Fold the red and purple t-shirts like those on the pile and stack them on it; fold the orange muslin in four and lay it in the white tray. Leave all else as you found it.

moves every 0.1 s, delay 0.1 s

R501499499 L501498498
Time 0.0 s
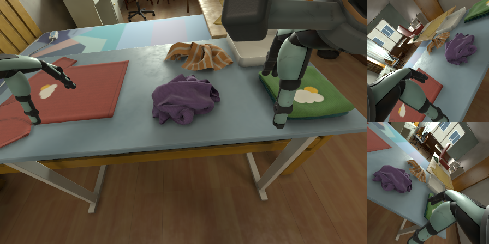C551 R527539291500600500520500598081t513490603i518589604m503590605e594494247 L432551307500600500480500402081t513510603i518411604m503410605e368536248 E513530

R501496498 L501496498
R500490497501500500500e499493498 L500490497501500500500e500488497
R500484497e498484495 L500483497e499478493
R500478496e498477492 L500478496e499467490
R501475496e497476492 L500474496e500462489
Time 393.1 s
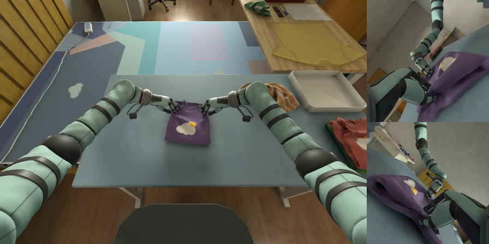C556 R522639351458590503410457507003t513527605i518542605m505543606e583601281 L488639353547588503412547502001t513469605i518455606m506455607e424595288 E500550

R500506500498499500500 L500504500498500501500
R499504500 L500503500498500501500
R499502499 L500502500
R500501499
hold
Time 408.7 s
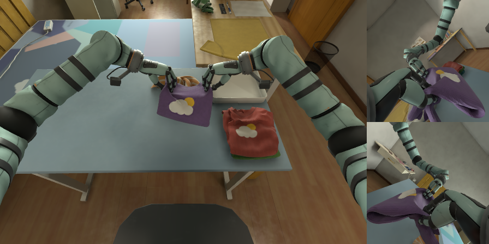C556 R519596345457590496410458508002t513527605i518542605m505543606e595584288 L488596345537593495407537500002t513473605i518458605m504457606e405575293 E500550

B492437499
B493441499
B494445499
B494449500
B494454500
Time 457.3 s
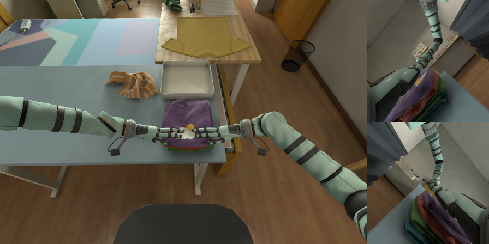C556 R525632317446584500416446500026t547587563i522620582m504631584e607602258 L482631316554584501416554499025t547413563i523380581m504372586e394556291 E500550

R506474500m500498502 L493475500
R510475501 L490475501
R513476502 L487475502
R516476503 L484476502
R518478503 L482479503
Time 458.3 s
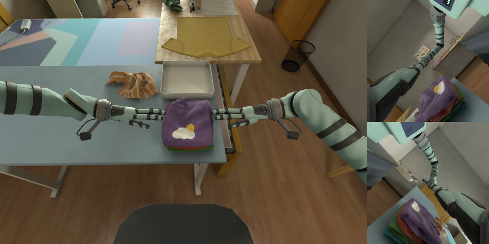C556 R539612319445584500416445500025t547587563i522620582m504629586e617590259 L468612319554584501416554499025t547413563i523380581m504372585e386538284 E500550

hold
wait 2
Rt507495502i499497503m500499501
Rt519475516i498488512m500491509
Rt514450531i496477518m500479515
Rt488428539i497476517m500467517
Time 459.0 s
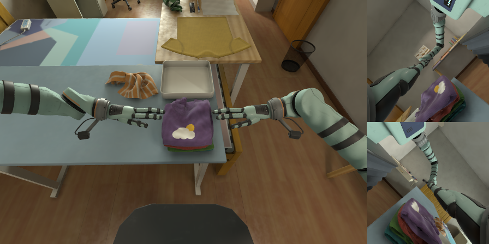C556 R539612319445584500416445500030t559576569i521614588m504624590e617590259 L468612319554584501416554499025t547413563i523380581m504372585e386538284 E500550

Rt455424530m500473512
Rt452446514i499488506
Rt470472502m500491501
Rt489486497
Rt493493498
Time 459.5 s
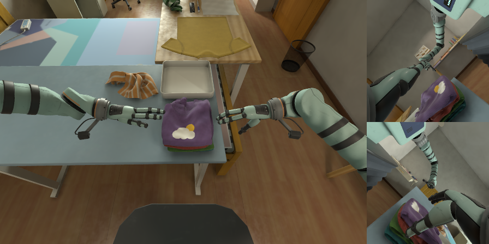C556 R539612319445584500416445500081t519495605i518590604m504592605e617590259 L468612319554584501416554499025t547413563i523380581m504372585e386538284 E500550

Rm500499500 Lt507505503i499503504m500501502
Lt518525515i498512512m500509509
Lt514550531i496520518m500523517
Lt488572538i496526518m500527515
Lt456576529m500527511
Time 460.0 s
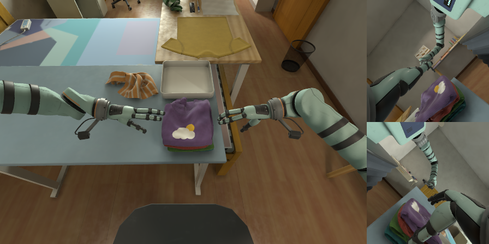C556 R539612319445584500416445500081t513489603i518589604m504590605e617590259 L468612319554584501416554499040t564442582i520394595m504386598e386538284 E500550

Lt452555514i499513506m500517505
Lt469529502m500511503
Lt489514497i500503501m500506501
Lt493506498
Rt500501500i500499500m500498500
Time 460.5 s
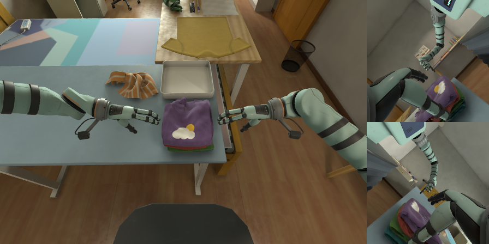C556 R539612319445584500416445500081t513489603i518589604m504590605e617590259 L468612319554584501416554499081t518508604i518411604m504410605e386538284 E500550

R500496501500501499500t500507501i500494501m500493500
R500493503500504498500t500512501i500489501m500488500
R500490505500507497500t500516501i500486501m500488500
R499486507499510496500t500514500i500488500m500488500
R499483510499513495500t500512500i500489500m500488500
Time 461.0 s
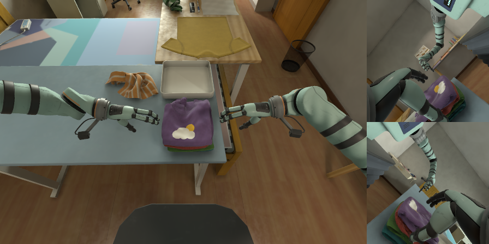C556 R539609322449586503415449506062t513502604i518576606m504578605e619587259 L468612319554584501416554499081t513510603i518411604m504410605e386538284 E500550

R500481511499515493500t500506500i500498500m500497500
R500482511499515493500i499500500m500499500e510475507
R499484512499515494500t500502500i500497500m500497500
R499489512498516494500t500511499i500492500m500495500
R499493511498516495500t499500500i501500500m500499500
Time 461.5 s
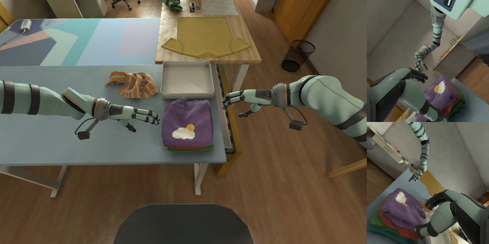C556 R539601329462592513414460532046t513511604i518569606m504570605e623575263 L468612319554584501416554499081t512510603i518411604m504410605e386538284 E500550

R498496510498516497500t500501500i500499500m500499500
R498498510497517498500t500496500m500499500
R498498511496517499500
R497498511496517499500
R496498511496517499500
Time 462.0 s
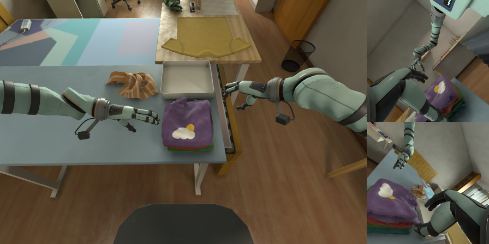C556 R538600335472594517427467559042t513512604i518567606m504567605e623571267 L468612319554584501416554499081t512510603i518411604m504410605e386538284 E500550

R495498511496517499500
R494499510496516499500
R494498510497516499500
R493498511497517499500
R493498511496517498500
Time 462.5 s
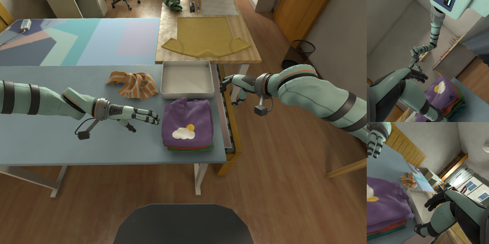C556 R536600342479596518448474581042t513512604i518567606m504567605e616576274 L468612319554584501416554499081t512510603i518411604m504410605e386538284 E500550

R492499510496517498500
R491499510496517499500
R491499510496517499500
R491499510497517499500
R490498510497517499500
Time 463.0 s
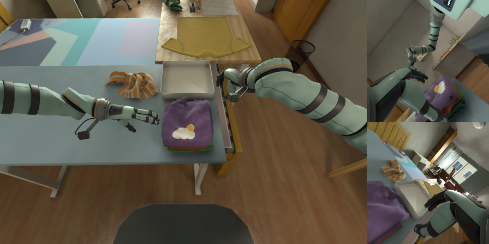C556 R531600348487598515477482596042t513512604i518567606m504567605e605578284 L468612318554584501416554499081t512510603i518411604m504410605e386538284 E500550

R489499509496516498500
R488499509496516498500
R488499510496517499500
R488499510497517499500
R487500509497516498500
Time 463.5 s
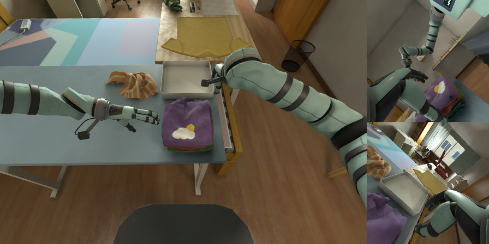C556 R525601354493599511508490599042t513512604i518567606m504567605e590579295 L468612318554584501416554499081t512510603i518411604m504410605e386538284 E500550

R487500509496516499500
R487500508496517499500
R486500508496517499500
R485500508497516499500
R486500507497515498500
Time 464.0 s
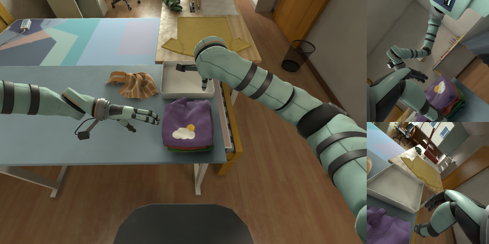C556 R518602359498600504538497592042t513512604i518567606m504567605e572577301 L468612318554584501416554499081t512510603i518411604m504410605e386538284 E500550

R488499506497513498500
R491499504498510499500
R494499503499507500500
R497499501500504500500
hold
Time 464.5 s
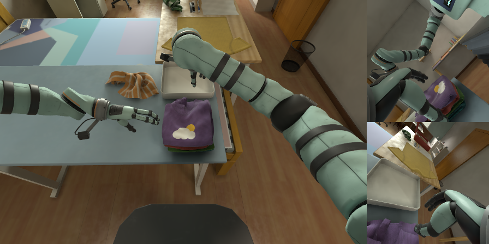C556 R512602362500600500556500583042t513512604i518567606m504567605e561575303 L468612318555584501416555499081t512510603i518411604m504410605e386538284 E500550

hold
hold
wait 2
R502498498
hold
hold
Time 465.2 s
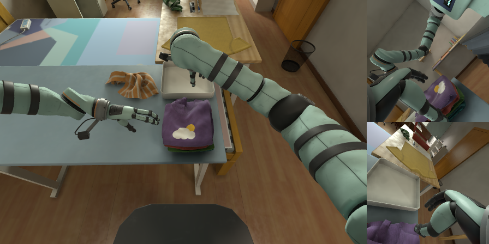C556 R512602362500600500556500583042t513512604i518567606m504567605e561575303 L468612318555584501416555499081t512510603i518411604m504410605e386538284 E500550

hold
B500501500
B502507500
B504517500
B507527500
B509537500
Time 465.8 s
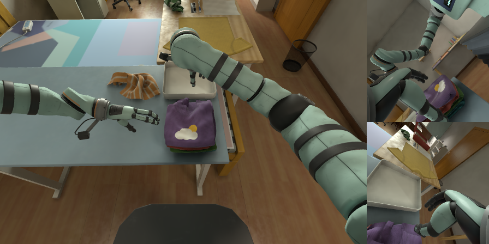C556 R512602363500600500556500583042t513512604i518567606m504567605e559575304 L467611319554584501416554499081t512510603i518411604m504410605e384538284 E500550

B511546501
B513553501
R499498499500501500500 B515558501
B515561500
B516564500
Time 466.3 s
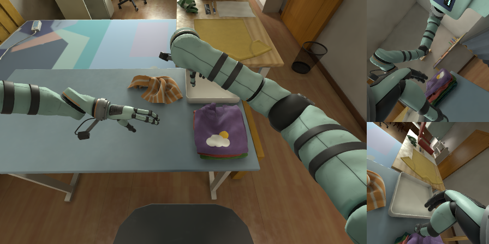C556 R512602363500600500557500582042t513512604i518567606m504567605e560575303 L468612318554584501416554499081t512510603i518411604m504410605e386538284 E500550

B516564501
B515562501
B514559501
B513553501
B512547500
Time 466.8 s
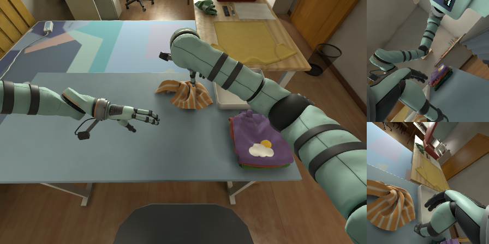C556 R513602362501600500557500582042t513512604i518567606m504567605e562575303 L469612318555584501416555499081t512510603i518411604m504410605e388538284 E500550

B510538500
B507529500
B504519500
hold
hold
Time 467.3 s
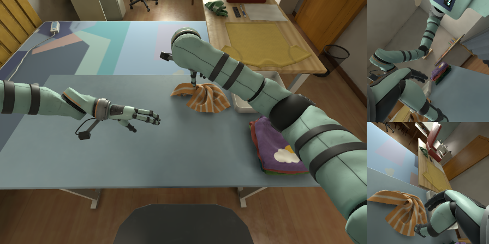C556 R513602362501600500557500582042t513512604i518567606m504567605e563575303 L469612318555584501416555499081t512510603i518411604m504410605e388538284 E500550

hold
hold
hold
hold
hold
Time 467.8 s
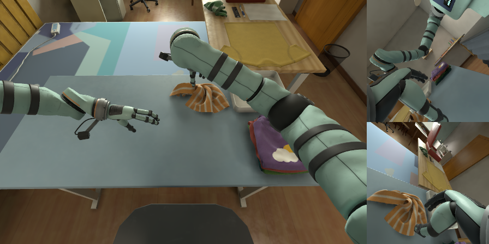C556 R512602363500600500557500582042t513512604i518567606m504567605e561575303 L468612318555584501416555499081t512510603i518411604m504410605e386538284 E500550

hold
hold
hold
hold
hold
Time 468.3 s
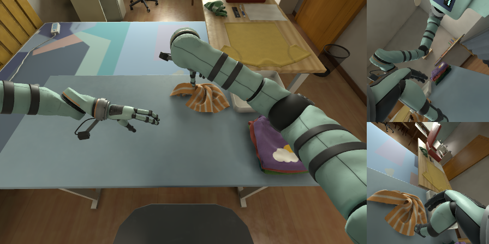C556 R512602363500600500557500582042t513512604i518567606m504567605e561575303 L468612318555584501416555499081t512510603i518411604m504410605e386538284 E500550

hold
hold
hold
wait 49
R500502499t500503500i500497500m500497500
R498506500500501500500t500507500i500495500m500498500
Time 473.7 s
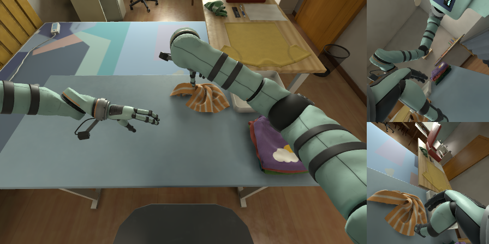C556 R512603363500600500557500582041t513512604i518566606m504566605e561575303 L468612318555584501416555499081t512510603i518411604m504410605e386538284 E500550

R496510501t500502500i500498500
R495513502500502500500t500506499i500495499m500498499
R494517503t500499500i500500499m500499500
R493520503501502501500i500501500
R495521503501503501500
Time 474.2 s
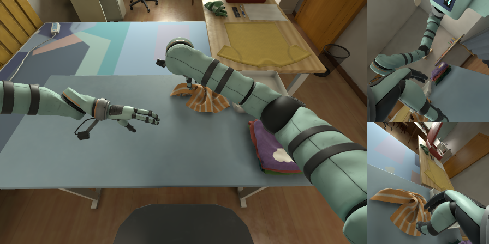C556 R509612365500600500560500580034t513516604i518563605m504564605e556577303 L468612318555584501416555499081t512510603i518411604m504410605e386538284 E500550

R496521503
R497521503500502500500
R497522502500503500500
R498521502
R499521501501502501500
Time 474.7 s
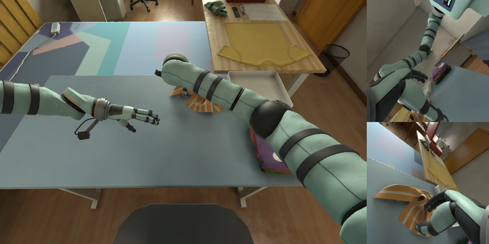C556 R506625367501600500563500578036t513515604i518564605m504564605e550579301 L468612318555584501416555499081t512510603i518411604m504410605e386538284 E500550

R501522501
R501522501
R502522501
R502521501
R502519500
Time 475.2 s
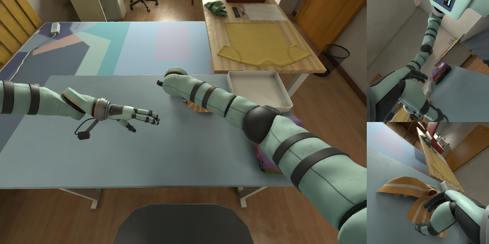C556 R506638368500600500564500577036t513515604i518564605m504564605e546581299 L468612318555584501416555499081t512510603i518411604m504410605e386538284 E500550

R502516500
R502512499
R503507499500500500500
R502503499
hold
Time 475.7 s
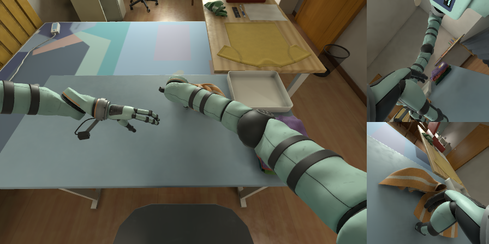C556 R507645369500600500564500577036t513515604i518564605m504564605e543583298 L468612318555584501416555499081t512510603i518411604m504410605e386538284 E500550

R501498498
Ri500499500
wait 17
Rt500503500i500496500m500496500
R501498499t500504500i500495500m500495500
Rt500504500i500495500
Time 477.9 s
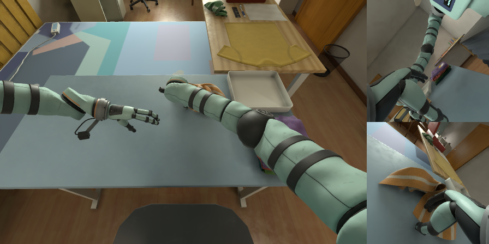C556 R507645369500600500564500577031t513517604i518561605m504561605e543583298 L468612318555584501416555499081t512510603i518411604m504410605e386538284 E500550

Rt500504500i500494500m500495500
Rt500504500i500494500m500495500
Ri500494500m500495500
Rt500503500i500494500m500495500
Rt500504500i500494500m500495500
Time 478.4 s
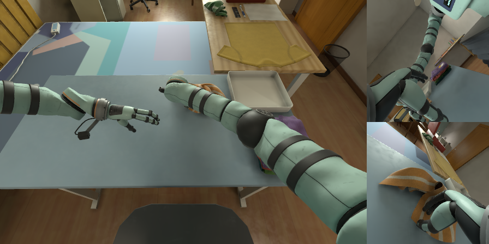C556 R507645369500600500564500577019t513522604i518553606m504554605e543583298 L468612318555584501416555499081t512510603i518411604m504410605e386538284 E500550

Ri500494500m500495500
Rt500504500i500494500m500495500
Rt500504500i500494500m500495500
Rt500504500i500493499m500495500
Rt500504500i500493498m500495500
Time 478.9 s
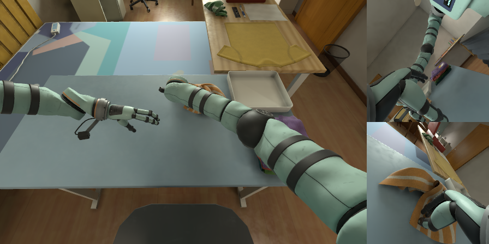C556 R507645369500600500564500577006t513527604i518544606m504547605e543583298 L468612318555584501416555499081t512510603i518411604m504410605e386538284 E500550

Rt500504500i500494498m500495500
Rt500504500m500495500
Rt500505500m500495500
Rt500505500m500495500
Rt500506500
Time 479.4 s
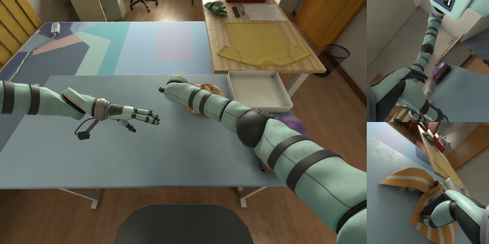C556 R507645369500600500564500577000t513531605i518540605m504540606e543583298 L468612318555584501416555499081t512510603i518411604m504410605e386538284 E500550

Rt500507500
Rt500508499i500502500
R502499499t500509498i499500500m500499499
Rt501516494i498492497m500495497
Rt503526487i498484492m501491494
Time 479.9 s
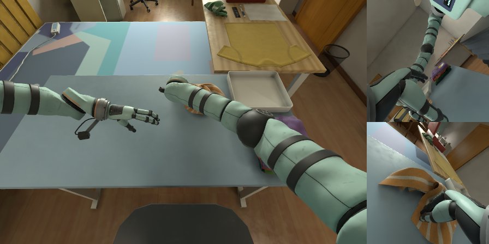C556 R507645369500600500564500577000t513536605i517543606m504538606e543583298 L468612318555584501416555499081t512510603i518411604m504410605e386538284 E500550

Rt504530483i498479489m501489493
hold
R501498499m502492495
hold
R501498499
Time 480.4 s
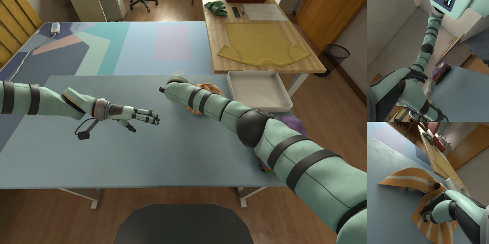C556 R507645369500600500564500577000t512541603i518541605m503537605e543582298 L468612318555584501416555499081t512510603i518411604m504410605e386538284 E500550

R501498500t505524486
hold
R501498499
R501498499
R501498500
hold
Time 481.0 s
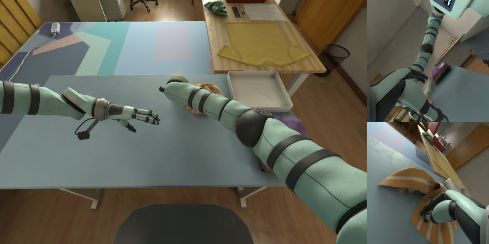C556 R507645370500600500564500577000t511541603i518541605m503537605e542582298 L468612318555584501416555499081t512510603i518411604m504410605e386538284 E500550

R502498499
hold
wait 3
Rt502499501i500499500m501504501
Rt501497500i501500500
Rt502506497i499493498m501497499
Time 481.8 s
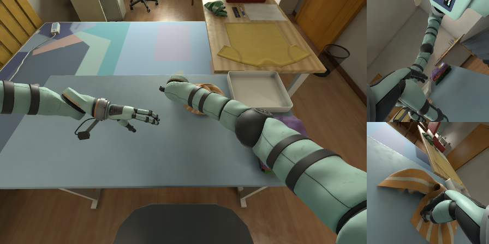C556 R507645370500600500564500577000t512539604i519544606m503538605e542582298 L468612318555584501416555499081t512510603i518411604m504410605e386538284 E500550

Rt503519490i497483492m501493496
Rt504527485i496479489m501490494
hold
Ri497482490m501492495
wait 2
Rt504523487
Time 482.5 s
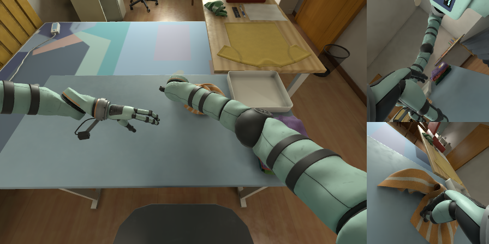C556 R507645370500600500564500577000t512542603i518541605m504537605e542582298 L468612318555584501416555499081t512510603i518411604m504410605e386538284 E500550

Rt501503499i499497499m500502500
Rt500499500i500499500m499503500
Rt500502499i500497499m500499500
Rt501510495i498489496m500495498
Rt503520489i497483492m501492496
Rt504525486i496480490m501491495
Ri497481490
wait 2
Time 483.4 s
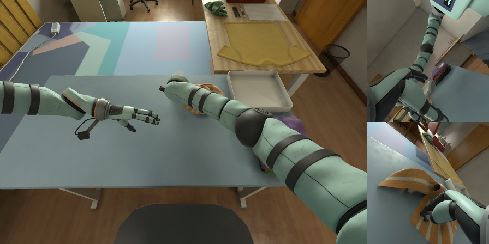C556 R507645370500600500564500577000t512543602i518540605m504537605e542582298 L468612318555584501416555499081t512510603i518411604m504410605e386538284 E500550

Rm501491494
hold
R501497499t504520489i498484492m501492495
R501494498501500499500t503505496i499497498m500504500
R500492497502500498500t501485502i501512501m499516501
R498492494503501498500t501476502i501519501m499522501
R496494491503502498500m500518502e499499500
R496496490503502497500t500480501i500514500m501513500
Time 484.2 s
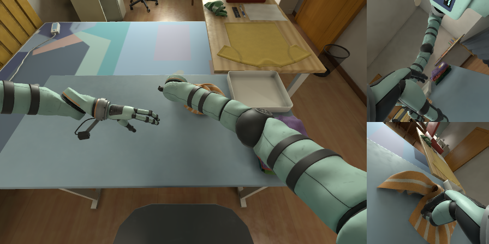C556 R506642369503600503565496576009t512531603i519553606m502552605e543582298 L468612318555584501416555499081t512510603i518411604m504410605e386538284 E500550

R497497492503502497500t500490500m501506500
R498499495t500496500i499503499
R500500498m500502500
R502500499t500500501
R502500499
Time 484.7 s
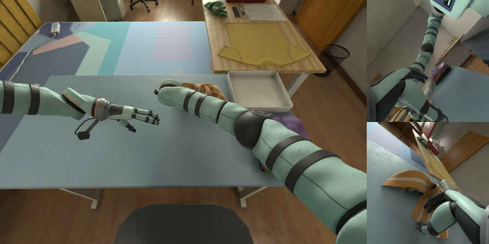C556 R505642367506600506566491574032t512517604i518562605m503561606e541583297 L468612318555584501416555499081t512510603i518411604m504410605e386538284 E500550

R501501498
R501501498
R501502499
R501502499
R501501498
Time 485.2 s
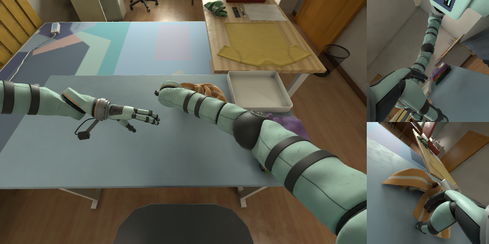C556 R505644367506600506566491574032t512517605i518562605m503562605e540583297 L468612318555584501416555499081t512510603i518411604m504410605e386538284 E500550

R501501498
hold
hold
Rt501498500
hold
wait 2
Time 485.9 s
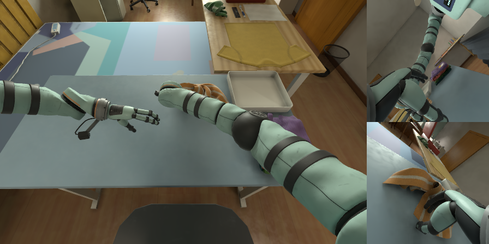C556 R505644367506600506566492574032t513517604i518562605m503562605e540583297 L468612319555584501416555499081t512510603i518411604m504410605e386538284 E500550

hold
hold
hold
Rt501498500
hold
hold
hold
Rt502498501
hold
hold
hold
Rt502497501
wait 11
Rt502496500
hold
R501501498499500501500t501504500i500496500m500495500
R501502498497500503500t500504500
R502502499496500504500t500504500i500496500m500495500
Rt500504500i500496500m500495500
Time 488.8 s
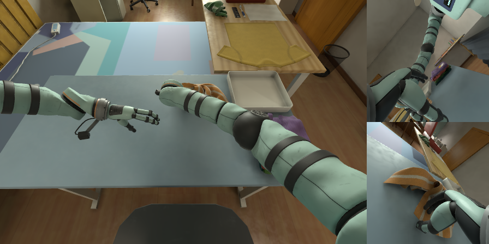C556 R505645367502600502566497575026t512519605i518558605m503557605e541583298 L468612319555584501416555499081t512510603i518411604m504410605e387538284 E500550

Rt500505500i500496500m500495500
Ri500496500m500495500
R503501500501501499500t501506500i500496500m500495500
Rt501507500i500496501m500495500
R502501499501500499500t501507499i500496500m500494499
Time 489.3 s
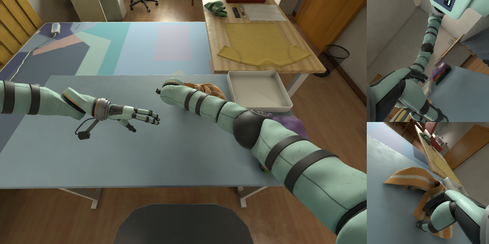C556 R505645367502600502567497574018t512521605i518553605m503550606e541582298 L468612319555584501416555499081t512510603i518411604m504410605e387538285 E500550

Rt501508499i500495500m500494500
R503502499501500499500t500509499i500494500m500495500
R503501499502500498500t500507500i500495500m500495500
Rt500507500i500494500m500495500
R502502499t500507500i500494499m500495500
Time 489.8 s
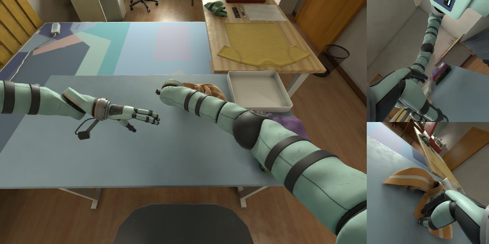C556 R505645368504600504566495575004t513527605i518546606m503542605e541583298 L468612319555584501416555499081t512510603i518411604m504410605e387538285 E500550

Rt500508499i500494499m500496500
Rt500509499i500494498
Rt500510499
Rt500509499
Rt501511498i499499500m500498499
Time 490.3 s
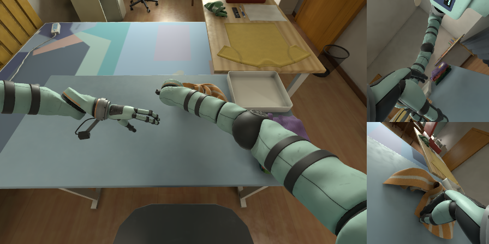C556 R505645368504600504566494575000t512532606i518540605m503539606e540582298 L468612319555584501416555499081t512510603i518411604m504410605e387538285 E500550

Rt502520492i498492497m501494497
Rt504531486i497483492m501491495
Rt505535482i497479488m501489493
Ri498480489
Rt505532483m501491494
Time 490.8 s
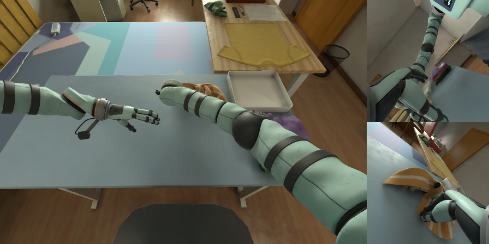C556 R505645368504600504566494575000t511538605i518538604m504537605e540583297 L468612319555584501416555499081t512510603i518411604m504410605e387538284 E500550

Ri497482490
hold
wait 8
R502495498t505528485i497484490m502492495
R502490498500500501500t504514493i499495497m500502499
R502488499t502489501i501515502m499518502
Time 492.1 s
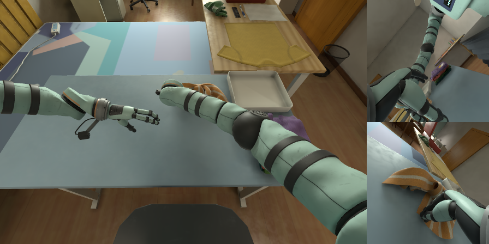C556 R505644367504600504566494574000t511540604i518538604m503537605e542583297 L468612318555584501416555499081t512510603i518411604m504410605e387538284 E500550

R503489499499500501500t502472501i501528502m500527501
R503490499t502474501m499526501
R503492500t501477500i499519499m501514499
R504494501499500501500m501509499
R505496501
